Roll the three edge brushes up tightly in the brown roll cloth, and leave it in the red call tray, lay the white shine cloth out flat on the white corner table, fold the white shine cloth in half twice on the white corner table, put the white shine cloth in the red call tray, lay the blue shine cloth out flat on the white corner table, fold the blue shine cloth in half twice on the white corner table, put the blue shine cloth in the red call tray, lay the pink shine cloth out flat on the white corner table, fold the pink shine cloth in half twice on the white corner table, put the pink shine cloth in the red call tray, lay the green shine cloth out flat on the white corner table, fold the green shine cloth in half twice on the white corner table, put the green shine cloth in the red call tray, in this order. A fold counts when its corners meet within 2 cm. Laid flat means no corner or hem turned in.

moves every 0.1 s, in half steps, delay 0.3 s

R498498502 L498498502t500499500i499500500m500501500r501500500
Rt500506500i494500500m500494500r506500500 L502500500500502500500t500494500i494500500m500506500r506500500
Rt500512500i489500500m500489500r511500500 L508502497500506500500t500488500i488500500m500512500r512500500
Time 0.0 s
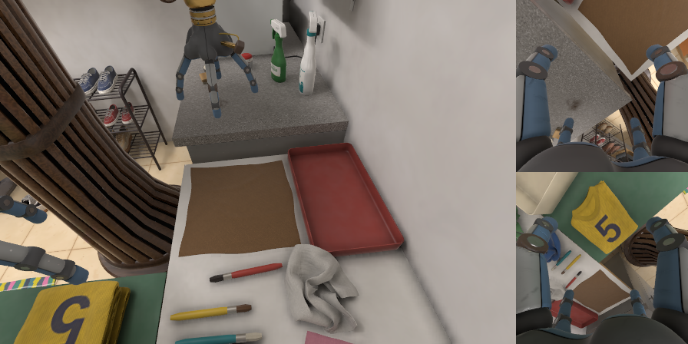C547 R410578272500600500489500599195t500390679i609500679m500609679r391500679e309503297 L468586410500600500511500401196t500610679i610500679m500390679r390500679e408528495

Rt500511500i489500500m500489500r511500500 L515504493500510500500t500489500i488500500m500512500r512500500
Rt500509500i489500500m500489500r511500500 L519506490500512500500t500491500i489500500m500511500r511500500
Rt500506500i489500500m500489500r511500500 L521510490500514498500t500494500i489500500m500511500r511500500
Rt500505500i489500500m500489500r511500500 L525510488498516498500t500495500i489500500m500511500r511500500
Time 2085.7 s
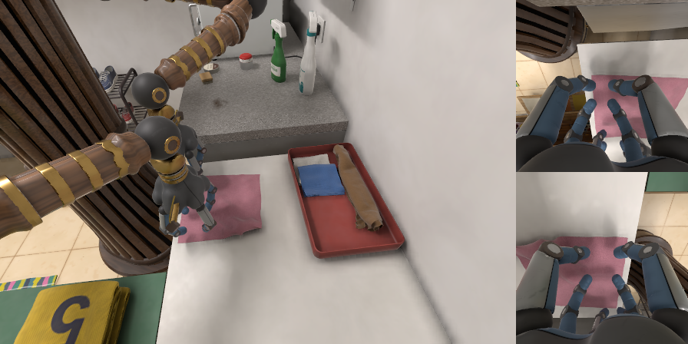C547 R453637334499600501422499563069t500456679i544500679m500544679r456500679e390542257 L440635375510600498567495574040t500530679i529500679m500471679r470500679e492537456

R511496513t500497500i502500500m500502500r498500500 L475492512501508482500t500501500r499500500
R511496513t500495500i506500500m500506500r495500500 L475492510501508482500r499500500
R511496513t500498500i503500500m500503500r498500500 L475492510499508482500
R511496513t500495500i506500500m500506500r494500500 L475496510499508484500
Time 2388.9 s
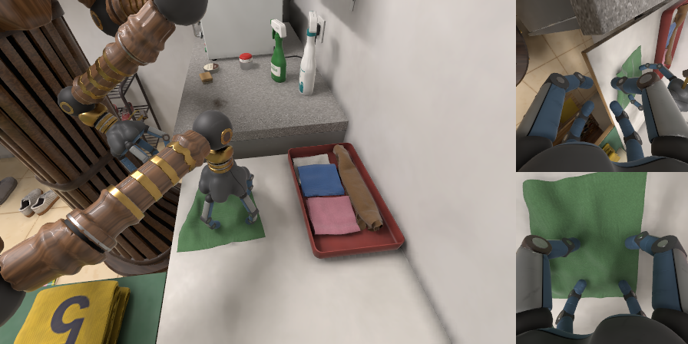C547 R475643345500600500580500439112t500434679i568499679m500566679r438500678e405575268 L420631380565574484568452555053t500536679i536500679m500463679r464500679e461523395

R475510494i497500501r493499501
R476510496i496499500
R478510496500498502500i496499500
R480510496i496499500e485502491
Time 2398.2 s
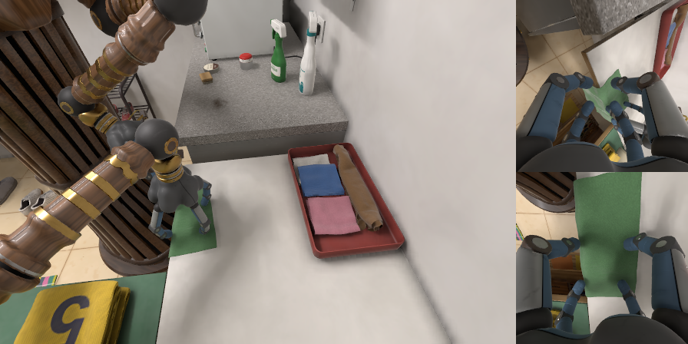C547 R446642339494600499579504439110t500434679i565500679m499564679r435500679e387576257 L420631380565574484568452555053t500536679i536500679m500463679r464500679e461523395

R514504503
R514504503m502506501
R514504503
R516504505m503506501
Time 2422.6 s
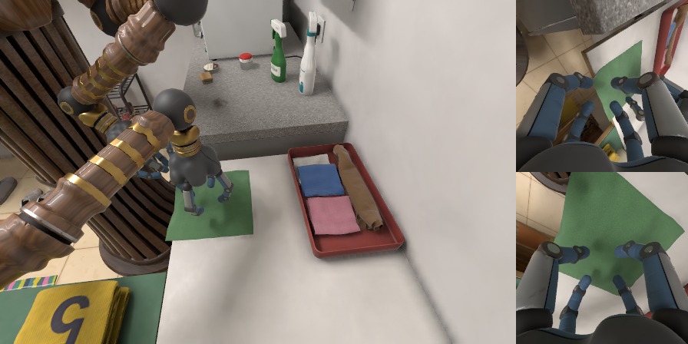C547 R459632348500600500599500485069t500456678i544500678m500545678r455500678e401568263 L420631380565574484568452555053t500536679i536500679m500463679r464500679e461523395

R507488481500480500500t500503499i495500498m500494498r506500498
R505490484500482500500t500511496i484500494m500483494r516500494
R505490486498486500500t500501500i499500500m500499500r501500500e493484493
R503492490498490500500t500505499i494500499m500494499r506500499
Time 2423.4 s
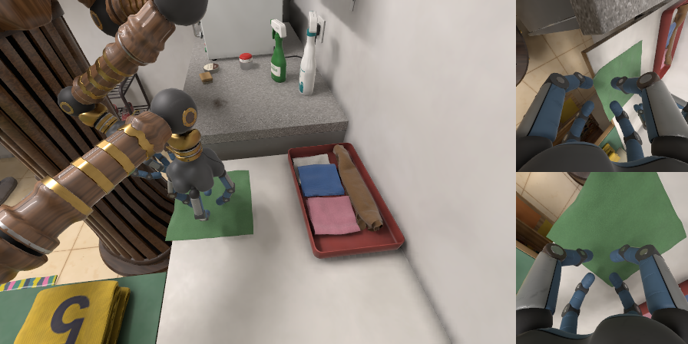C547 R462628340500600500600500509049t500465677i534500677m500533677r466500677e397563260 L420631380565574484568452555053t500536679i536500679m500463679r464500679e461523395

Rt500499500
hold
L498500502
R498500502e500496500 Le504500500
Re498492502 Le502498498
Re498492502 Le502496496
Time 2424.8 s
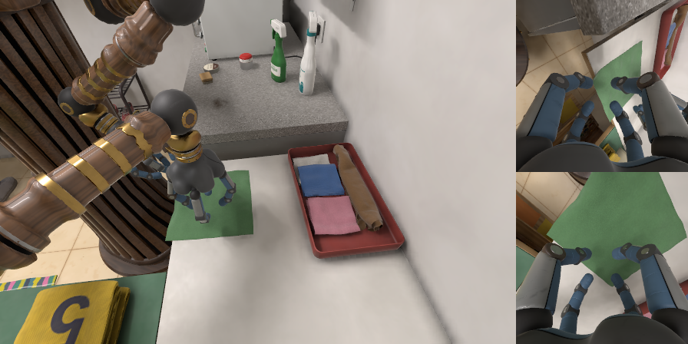C547 R462628340500600500600500510060t500460679i539500679m500540679r460500679e396557260 L420631380565574484568452555053t500536679i536500679m500463679r464500679e460522391

Re496484504 L498498502e500490498
Re498488502 L498498502e502492498
R498496502e498490502 Le502492500
Re498492502
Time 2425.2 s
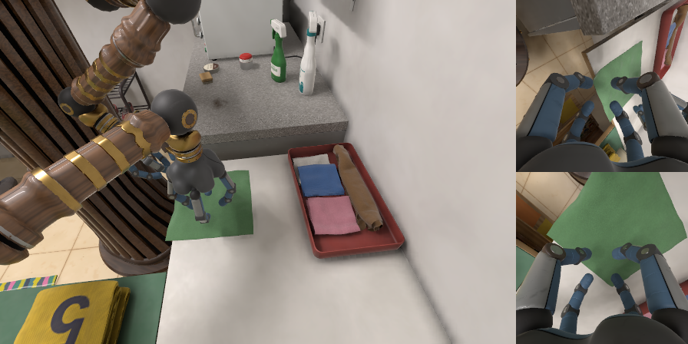C547 R462628340500600500600500510060t500460679i539500679m500540679r460500679e395553261 L420631380565574484568452555053t500536679i536500679m500463679r464500679e459520389

hold
hold
hold
hold
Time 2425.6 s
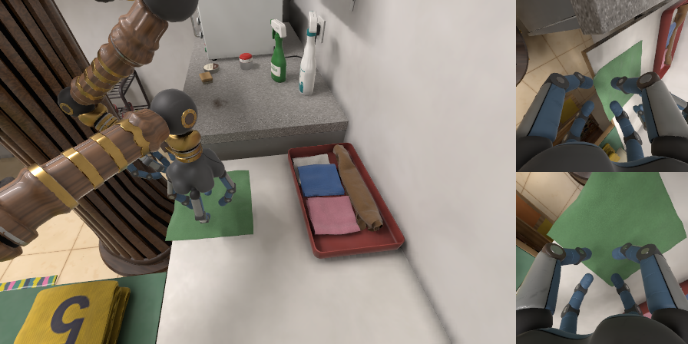C547 R462628340500600500600500510060t500460679i539500679m500540679r460500679e395551261 L420631380565574484568452555053t500536679i536500679m500463679r464500679e458520388

hold
R494498498498498498500t500501500i499500500m500499500r501500500 Lt500499500i498500500m500502500r502500500
R489498493498496496500t500506498i492500497m500492497r508500497 Lt500496499i493500498m500507498r506500498
R485498485498494494500t500503500i498500500m500497500r502500500 Lt500499500i498500500m500502500r502500500
R482500481497492492500t500504499i495500498m500494498r505500498 Li501500500m500499500r499500500
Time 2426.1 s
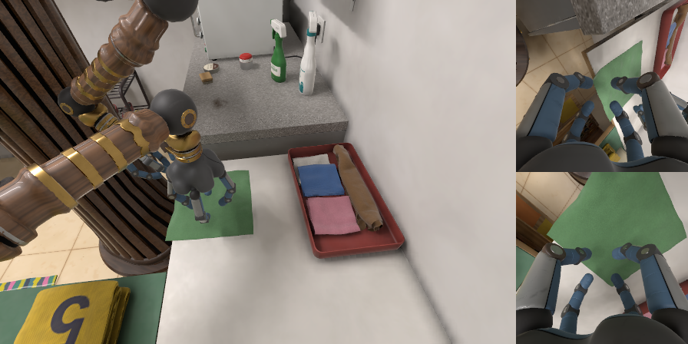C547 R462628340500600500600500510060t500460679i539500679m500540679r460500679e394551261 L420631380565574484568452555053t500536679i536500679m500464679r464500679e458519388

R480500480497492492500t500509496i487500495m500487495r513500495 Lt500502501r497500501
R478498478497492492500t500501500i499500500m500498500r501500500
R476498478497490490500t500504499i495500499m500494499r505500499
R476500480497490490500t500495503i508500504m500508504r492500504
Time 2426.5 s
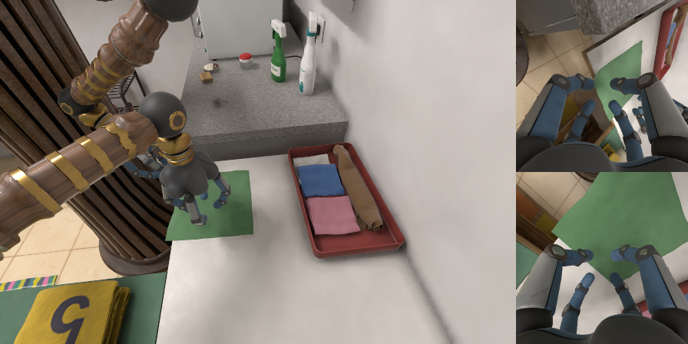C547 R459628336505600498599495515049t500465678i534500677m500534678r465500677e388550258 L420631380565574484568452555049t500535678i534500678m500466678r466500678e458519388

R474500480497490490500
R474500482497490490500
R475500484497490490500e457490485
R477500488497492490500i500501500m499500500r501500500
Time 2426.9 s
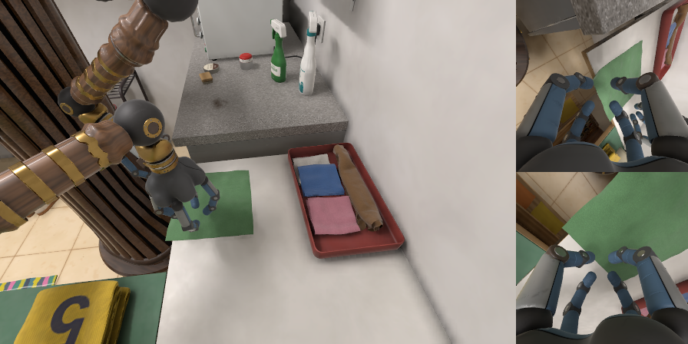C547 R454628331513599497597488522044t500467678i532500677m500531678r468500677e378550253 L420631380565574484568452555052t500536679i535500678m500465678r465500678e458519388

R477502490497492490500r501500500
R477502494497492492500i499500500
R475504494497492492500
R475506494497492492500
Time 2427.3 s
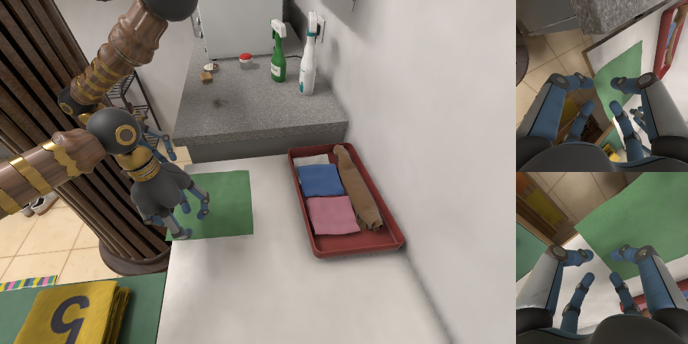C547 R449629327520598496594481530051t500465679i535500679m500535679r465500679e368548250 L420631380565574484568452555052t500536679i535500678m500465678r465500679e459519389

R475506494497492492500
R475508494497492490500
R476510496497490490500
R476510498497490492500 Lt500499500
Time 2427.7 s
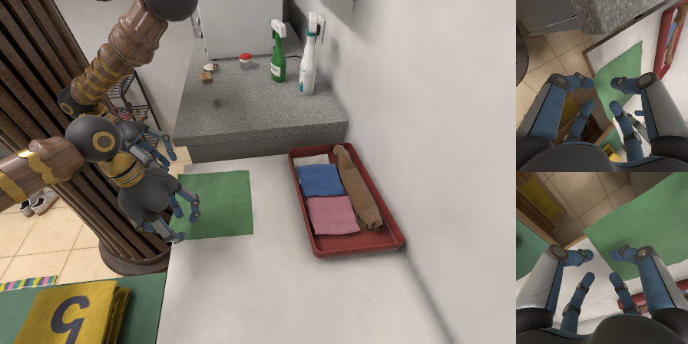C547 R445630325527596496590476536051t500465679i535500679m500535679r465500679e359549248 L420631380565574484568452555052t500536679i535500678m500465678r465500679e459519389

R478510498497492492500 L500500500500498500500t500496499i496500499m500504499r504500499
R480510498497492490500 L502502498500496498500t500499500i499500500m500501500r501500500
R482510499497492490500 L504508494500494496500
R482510499497490490500 L505512492500492496500
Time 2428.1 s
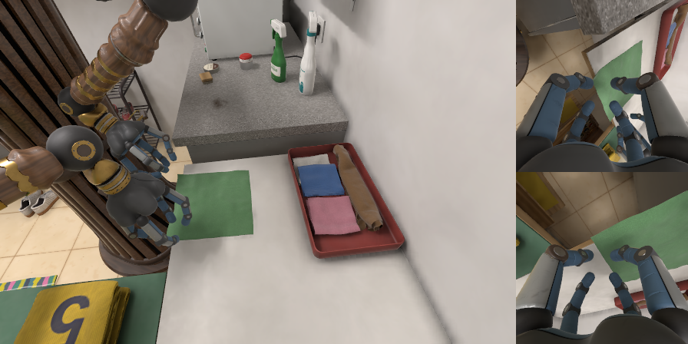C547 R440633324534594497586471543051t500465679i535500679m500535679r465500679e350550248 L420631380565574484568452555051t500535679i535500678m500465678r465500678e459519389

R484510501497490490500 L507514487500490496500
R486510501497490488500 L507516485500490494500
R488510503497488488500 L509518485498488494500
R486510503495488486500 L511518483498486494500
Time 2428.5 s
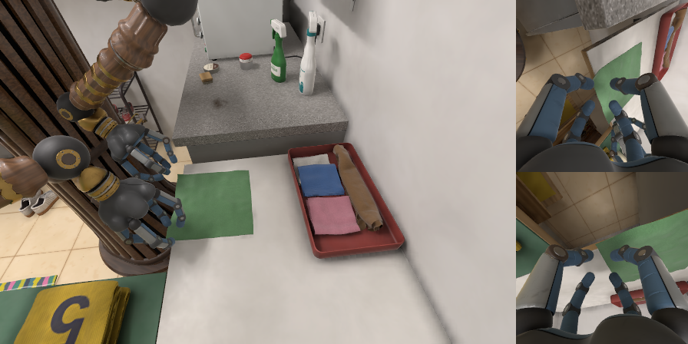C547 R436635323541591497580466549051t500465679i535500679m500535679r465500679e340551248 L422633378568572487564451559049t500534679i534500678m500466678r466500678e458522388

R486512505495488486500 L511520483499486492500
R489512507497488486500 L509520485499486492500
R491512507497488488500 L509518487498488494500e487516491
R491512507497488488500 L507518489498488494500
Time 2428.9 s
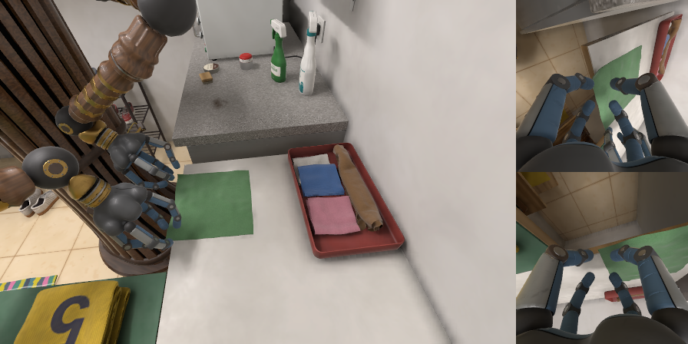C547 R434638323550587498572460557051t500465679i535500679m500535679r465500679e331553249 L424637374572569494555448565049t500534679i534500678m500466678r466500678e456528386

R493512509497488488500 L506516494500490494500
R494512506497488488500 L506512496500492496500
R497512508497490488500 L504510498500492498500
R497512510497490490500 L502510502500494498500
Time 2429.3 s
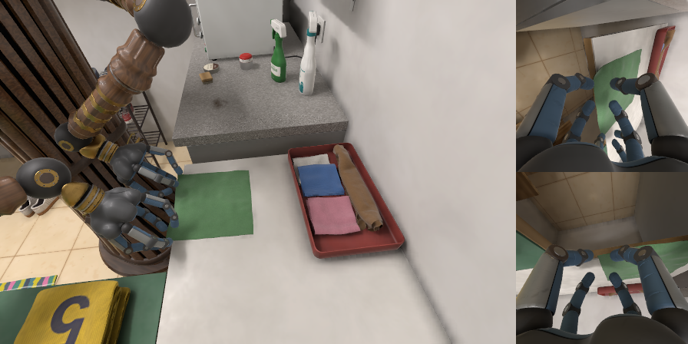C547 R432641324558582501562455564051t500465679i535500679m500535679r465500679e323555251 L426642371576565501546446571049t500534679i534500678m500466678r466500678e453532384

R497514512497490490500 L502510504500494496500
R497514512497492490500 L502510502498494496500
R495512514497492490500 L500508500498496498500
R497510514499492492500 L500506502500496498500
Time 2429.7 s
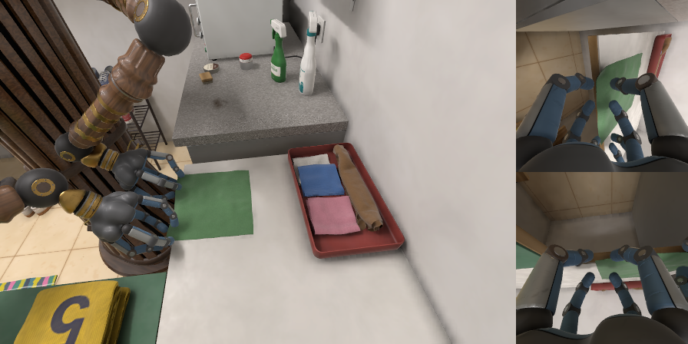C547 R432643326564577505553452570051t500465679i535500679m500535679r465500679e317558253 L427644371577563505541445573049t500534679i534500678m500466678r466500678e452535384

R499508512500494494500 L502504502
R499504512498494496500 L502502502
R499500512498496496500 L502500502
R503498510 L502500504
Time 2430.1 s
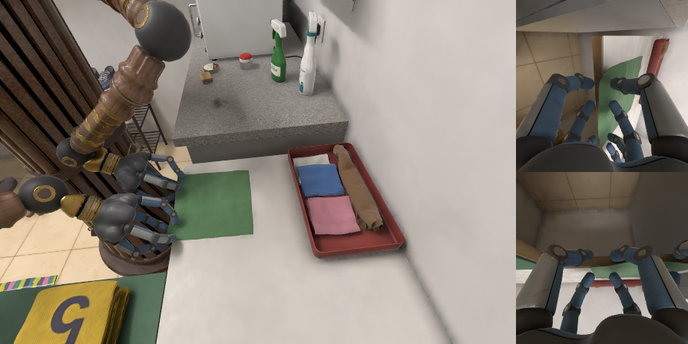C547 R432646328568573507545450574051t500465679i535500679m500535679r465500679e313561255 L428646371578562508537444574049t500534679i534500678m500466678r466500678e451537384

R507500507 L504498504
R509500507500498498500 L504498502
R509498509 L504500502
R509498507
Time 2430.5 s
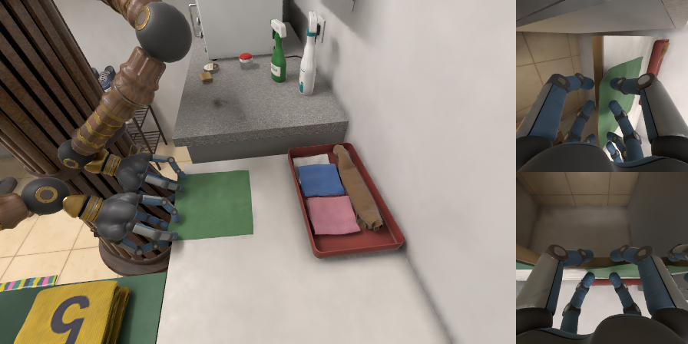C547 R432647330570571508542450575051t500465679i535500679m500535679r465500679e314563256 L429647371578562508537444574049t500534679i534500678m500466678r466500678e452537384

R506498506 L502498504
R504498506
hold
hold
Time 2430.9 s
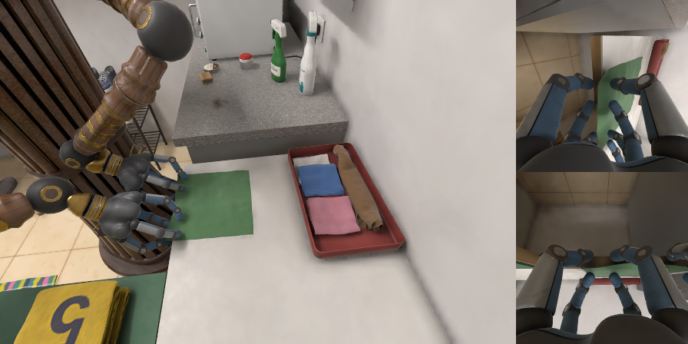C547 R435647331570571509541449576051t500465679i535500679m500535679r465500679e316564256 L430647371578562508537444574049t500534679i534500678m500466678r466500678e453537385

hold
L500502502
L500504502
L498504502
L498506502
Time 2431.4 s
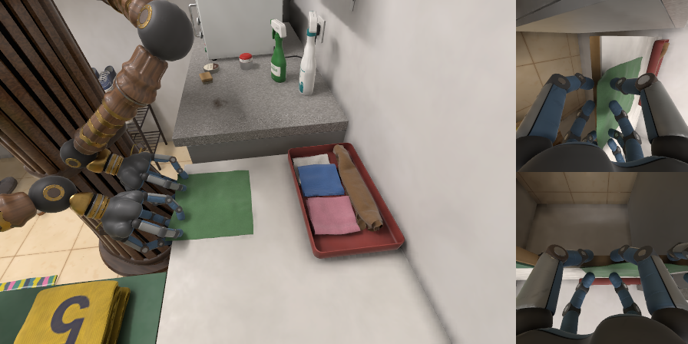C547 R435647332570571509541449576051t500465679i535500679m500535679r465500679e316565256 L430647371578562508537444574049t500534679i534500678m500466678r466500678e453537385

hold
L500504502
hold
L498500502
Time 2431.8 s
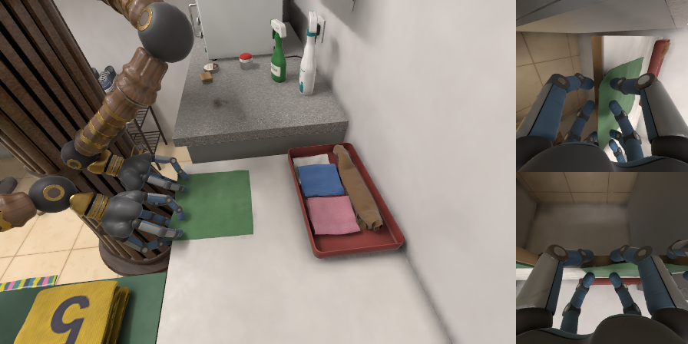C547 R435647332570571509541449576051t500465679i535500679m500535679r465500679e316565256 L430648371578562508537444574049t500534679i534500678m500466678r466500678e452538385

hold
L496498502
L494498502
L494500502
L496500502e491496493
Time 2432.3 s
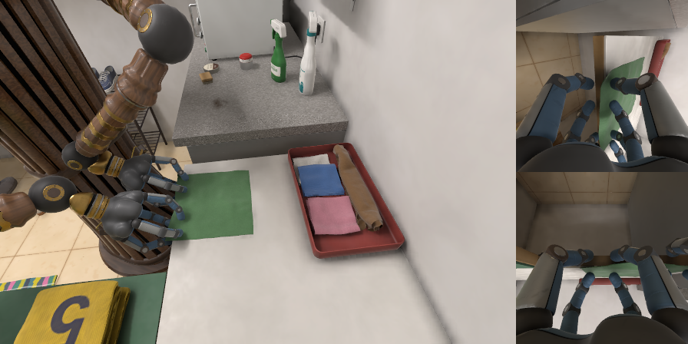C547 R435647332570571509541449576051t500465679i535500679m500535679r465500679e316565256 L430648371578562508537444574049t500534679i534500678m500466678r465500679e452539384

L496498502e494496494
L496498500
hold
L500496502
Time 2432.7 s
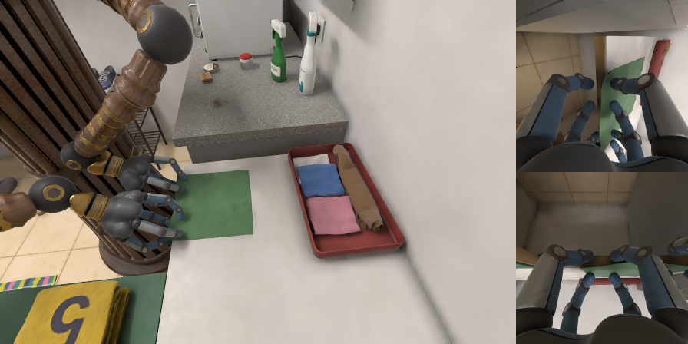C547 R435647332570571509541449576051t500465679i535500679m500535679r465500679e316565256 L429649371578562508537444574049t500535679i534500678m500466678r465500679e451538384

L500492502
L498490502
L498490502
L500494502
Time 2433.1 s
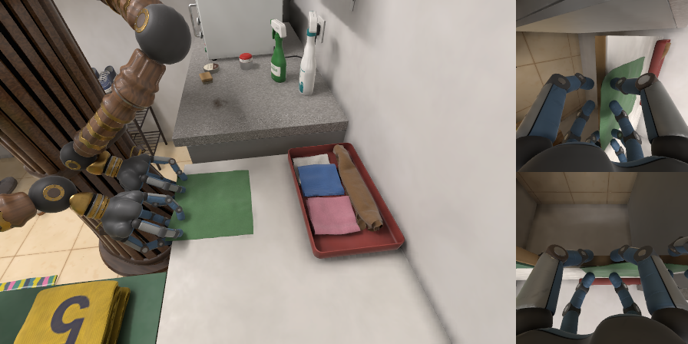C547 R435647332570571509541449576051t500465679i535500679m500535679r465500679e316565256 L429648371578562508537444574049t500535679i534500678m500466678r465500679e452538384

L502498504
L504500504
L504498504
L502498502
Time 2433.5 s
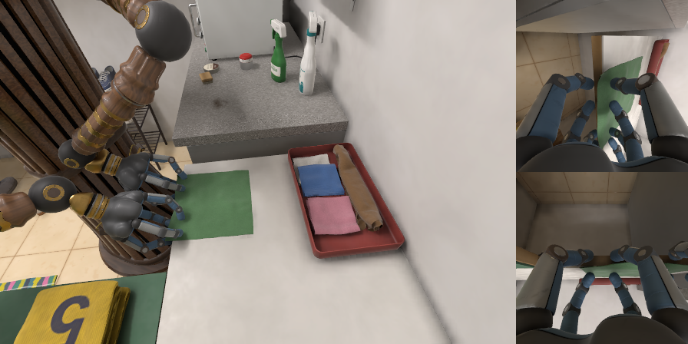C547 R435647332570571509541449576051t500465679i535500679m500535679r465500679e316565256 L429647371578562508537444574049t500535679i534500678m500466678r465500679e452537384

hold
hold
hold
R500500502t500502499i498500499m500497499r502500499 L500500504500498498500t500499500i499500500m500501500r501500500
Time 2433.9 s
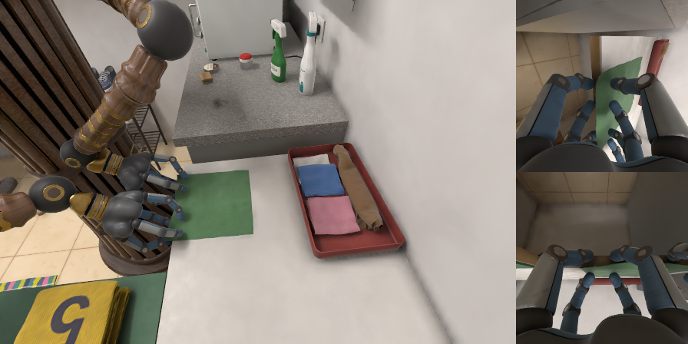C547 R435647332570571509541449576051t500465679i535500679m500535679r465500679e316565256 L430647371578562508537444574049t500535679i534500678m500466678r465500679e453537384

R502500502t500506498i492500497m500492497r508500497 L502500506t500495498i494500498m500506498r507500498
R502500502t500502499i498500499m500498499r502500499 Lt500499500i499500500m500501500r501500500
R502500500t500504498i493500497m500493497r507500497 L500498506t500495498i494500498m500506498r507500498
R500498500t500501502i500500502m500500502r500500502 L498498506t500500501i501500501m500499501r500500501
R498494498t500503500i496500499m500496499r504500499 L496496506t500499500i498500500m500502500r502500500
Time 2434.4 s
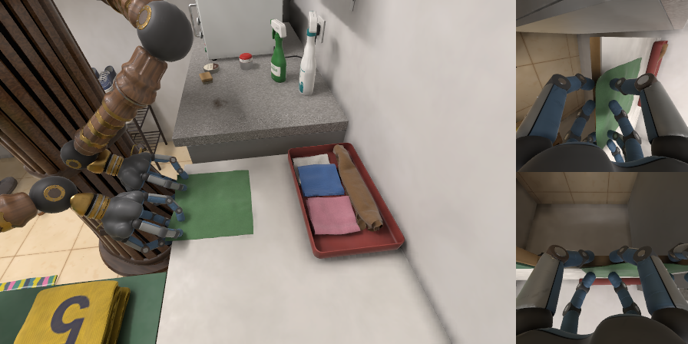C547 R436647332570571509541449576042t500469678i530500677m500530677r470500677e317565256 L430647371579561508536444575043t500532678i531500677m500469677r469500678e452537384

R496494498 L496496506t500493497i490500496m500510496r510500496
R494494498t500502498i496501498m500496498r504500498 L496496504t500489495i485500493m500515493r515500493
R494494498t500504498i494501498m500495498r505500498 L494496504t500501502i502500502m500498502r499500502
R496496496i494500498m500494498r505500498 L494494506t500502504i504500505m500496505r496500505
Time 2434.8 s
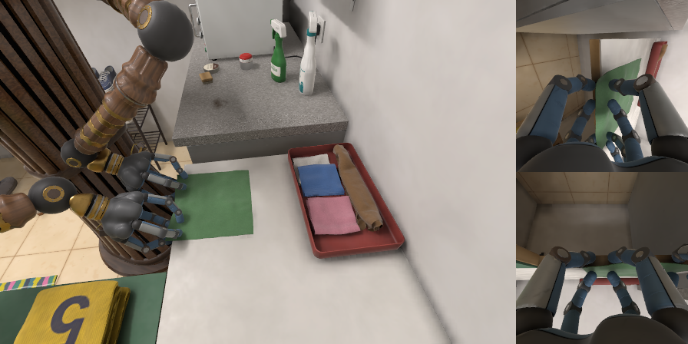C547 R435647331570571509541449576037t500471678i528499677m500527677r473500677e316564255 L430646372579561508536444575038t500529678i528500677m500472677r472500677e453537385

R498496496t500500502i502500503m500502503r498500503 L496494506t500502504i505500505m500495505r495500505
R498494498t500502503i500500504m500500504r500500504 L498496506t500496500i498500501m500502501r502500501
R498494498t500506502i502500503m500502503 L496496506t500494500i495500500m500505500r505500500
R498494498t500505501i497500501m500497501r503500501 L496496506t500494500i495500500m500505500r505500500
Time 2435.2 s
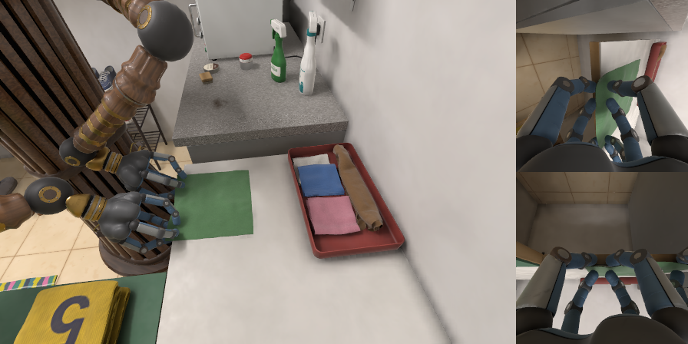C547 R435646330570571509541449576029t500474677i523500676m500523676r477500676e315562255 L429645373579561508536444575034t500527679i526500679m500474679r474500679e453537385

R498494498t500505500i495500500m500495500r505500500 L496496506t500495500i495500500m500505500r505500500
R498494498t500505500i495500500r506500500 L496496506t500494500i495500500m500505500r506500500
R496496498t500505500i494500500m500494500r506500500 L496496506i495500500m500505500r506500500
R496496498t500505500i494500500m500494500r506500500 L496496504t500495500i495500500m500505500r506500500
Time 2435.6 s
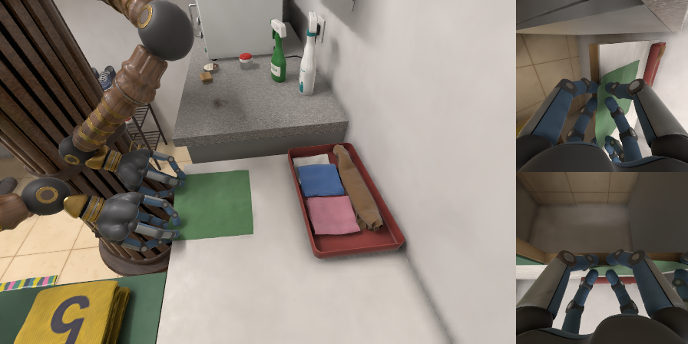C547 R434645329570571509541449576024t500479679i523500679m500523679r477500679e315561255 L429645374579561508536444575022t500520679i521500679m500479679r479500679e453537385

R496496498t500505500i494500500m500494500r506500500 L496498504t500496500i494500500m500505500
R496498498t500505500i494500500m500494500r506500500 L494498506t500495497i493500496m500507496r508500496
Rt500506499i494500499m500494499r506500499 Lt500489494i484500491m500516491r517500491
R496500500t500506499i494500499m500494499r507500498 L496500504t500483490i476500485m500524485r525500484
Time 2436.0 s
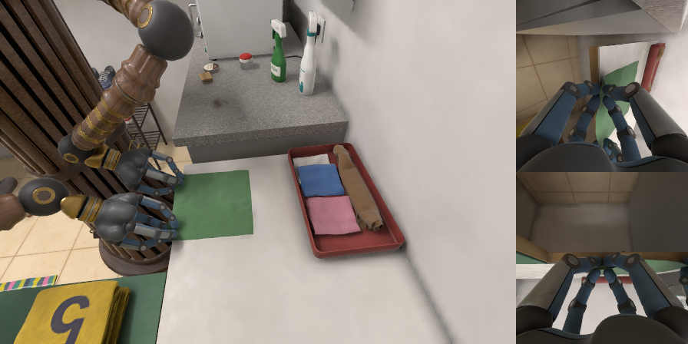C547 R434644328570571509541449576011t500485679i516500679m500516679r484500680e314560254 L428644374579561508536444575010t500514679i516500679m500484679r486500679e453537385

Rt500507499i493500499m501493499r508499498 Lt500483490i476501484m499525484r525499483
R498498500t500507499i492500499m501492499r504498498 Lt500484490i476502484r525499483
Rt500508499i490500500m501490500 Lt500484490m498524484
Rt500510494i486500492m501486492r515497492 Lt500483489i475502483m499525483r526499482
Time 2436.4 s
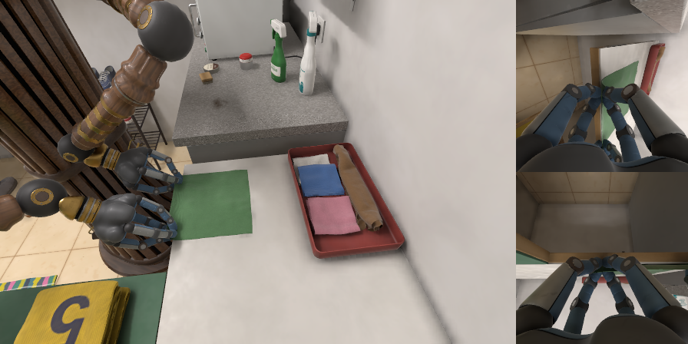C547 R433644328570571509541449576005t500489680i514500681m499514681r486502681e313559255 L428644375579561508536444575002t500510677i512498677m502488677r489501678e453537385

Rt500518489i473501482m501473482r528497485
Rt500522486i466501476m501467476r535496480 Lr527499481
Rt500524485i464501475m502466476r537497477
Rt500525484i463501474m501465475r537496475
